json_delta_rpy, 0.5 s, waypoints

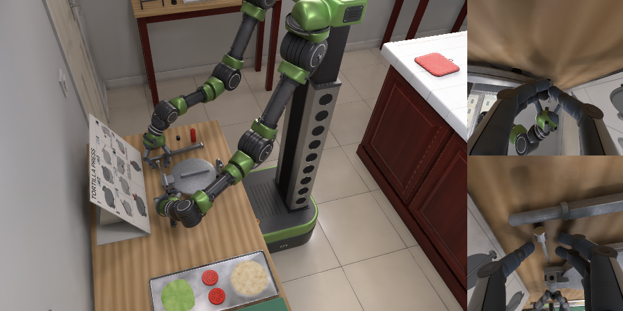R 618 130 900, -1 34 -94, -100 -2 1, 33, tips 0 -25 145, 12 27 145, -12 23 147. L 610 317 919, -10 -82 -57, 100 -9 -4, 4, tips 0 13 145, 12 -2 144, -12 -15 146. Base. Camera 640 1238 2133, -20 -64 -74, -96 28 2

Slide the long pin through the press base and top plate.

{"right": {"position": {"x": -0.7, "y": -0.6, "z": -1.7}, "rotation": {"roll": 0.0, "pitch": -0.4, "yaw": 0.0}, "grip": 0.28, "thumb": {"thumb_x": 0.0, "thumb_y": -0.6, "thumb_z": -0.4}, "index": {"index_x": 0.0, "index_y": 4.0, "index_z": 3.7}, "middle": {"middle_x": 0.0, "middle_y": 1.0, "middle_z": 0.0}}, "left": {"position": {"x": 0.1, "y": -0.1, "z": 0.0}, "grip": 0.00, "thumb": {"thumb_x": 0.0, "thumb_y": -4.7, "thumb_z": -1.8}, "index": {"index_x": 0.0, "index_y": -0.4, "index_z": 0.2}, "middle": {"middle_x": 0.0, "middle_y": 9.4, "middle_z": -3.7}}, "base": {"forward": -0.1, "left": 0.1, "turn_left": 0.0}}
